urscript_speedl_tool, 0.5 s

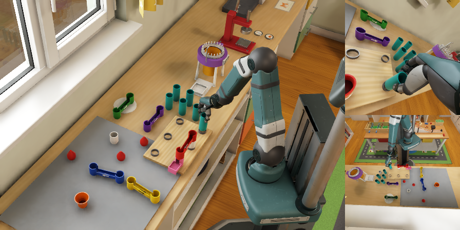R 215 1458 1494, -3 100 -6, -36 4 93, 30, tips 15 22 124, 21 67 125, 4 67 125. Base. Camera 1573, 3 70 72, 100 -5 0

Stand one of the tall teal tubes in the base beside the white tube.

speedl(in_tool([-0.001, 0.002, 0.030, 0.00, 0.00, 0.00]), a=5)
rq_move(214)
set_thumb([-0.003, 0.000, 0.000])
set_index([0.000, 0.000, 0.000])
set_middle([0.000, 0.000, 0.000])
set_base([0.000, 0.000, 0.000])
